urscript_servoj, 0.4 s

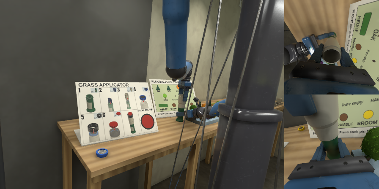R joints -16 -9 66 144 -17 31, 488 -54 51, 84 43 -32, 46 -89 1, 41. L joints -34 21 80 -1 -100 -53, 483 -56 162, 2 0 -100, 100 5 2, 53. Torso joints 845. Base. Camera -559 440 372, 96 -19 -18, -18 -98 7
servoj([-0.2871, -0.1526, 1.1523, 2.5050, -0.3007, 0.5462]) # right
rq_move(143) # right
servoj([-0.5974, 0.3586, 1.4018, -0.0103, -1.7380, -0.9268]) # left
rq_move(110) # left
set_torso([0.845])
set_base([0.000, 0.000, 0.0000])

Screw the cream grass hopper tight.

servoj([-0.2797, -0.1507, 1.1431, 2.4845, -0.3228, 0.5587]) # right
rq_move(170) # right
servoj([-0.5963, 0.3571, 1.4029, -0.0076, -1.7365, -0.9813]) # left
rq_move(132) # left
set_base([0.000, 0.000, -0.0001])
